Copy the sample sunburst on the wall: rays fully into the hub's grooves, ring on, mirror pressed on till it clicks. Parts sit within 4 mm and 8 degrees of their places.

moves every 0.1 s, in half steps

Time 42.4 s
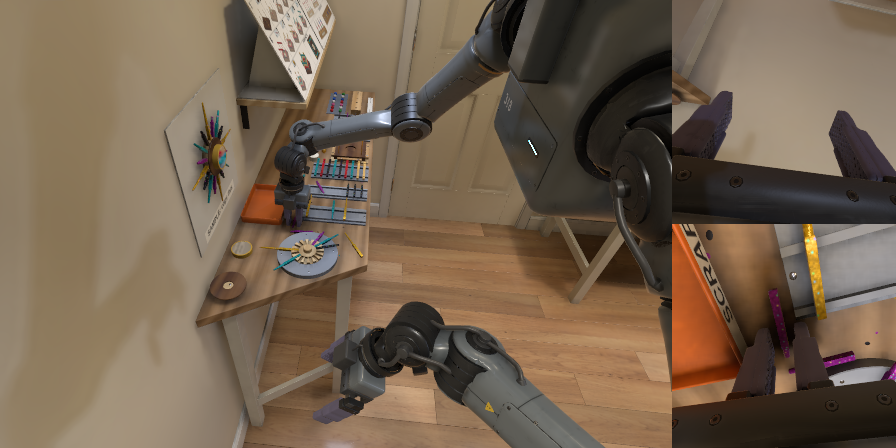C541 R475699473500600500599500484016e550610472 L500662330444583505490500400094e581603255

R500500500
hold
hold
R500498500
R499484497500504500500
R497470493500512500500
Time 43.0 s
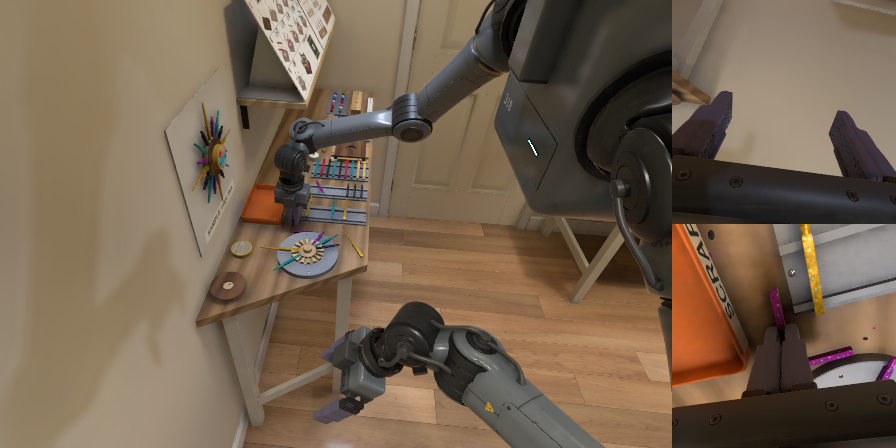C541 R475696473500600500598500481006e550610472 L500662330444583505490500400094e581603255

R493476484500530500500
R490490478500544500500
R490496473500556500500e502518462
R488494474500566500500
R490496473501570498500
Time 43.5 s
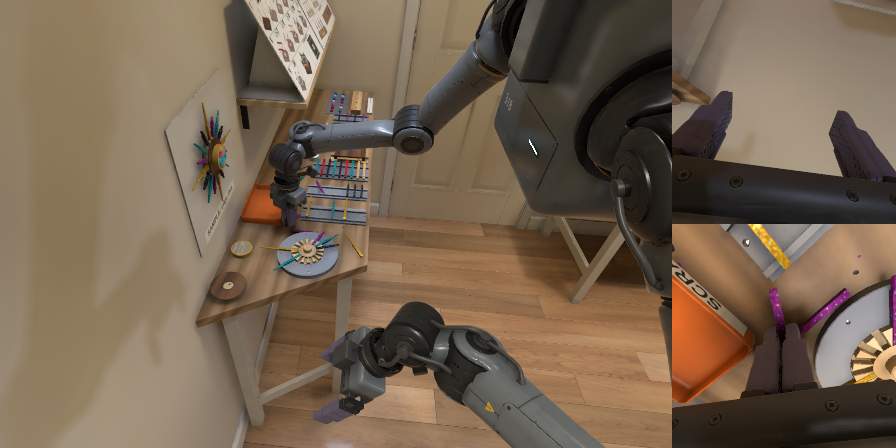C541 R472693467500600500581500441007e551613464 L500662330444583505490500400094e581603255

R491496476501570498500
R490496478502568501500
R490496478502568501500
R492496479500570500500
R490496478500570500500
